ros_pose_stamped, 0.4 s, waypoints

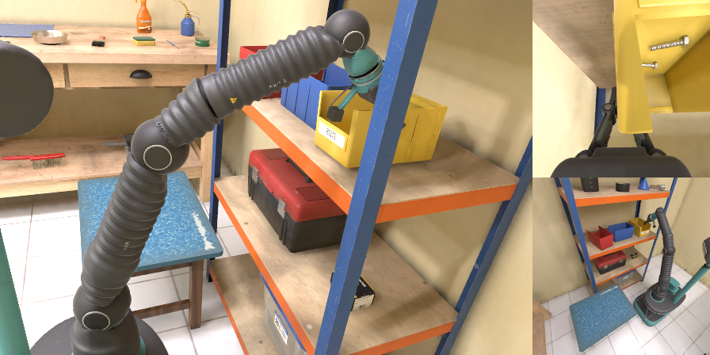R -73 -585 1053, -1 -68 -73, 100 0 -1, 3. Camera -686 -4 1324, 79 -39 -47, -39 -91 11
pose: {position: {x: -0.0735, y: -0.5853, z: 1.0535}, orientation: {x: 0.658, y: 0.657, z: -0.263, w: 0.257}}
gripper: {position: 0.0027}

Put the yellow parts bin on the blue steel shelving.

pose: {position: {x: -0.0722, y: -0.5923, z: 1.0417}, orientation: {x: 0.656, y: 0.660, z: -0.258, w: 0.262}}
gripper: {position: 0.0427}
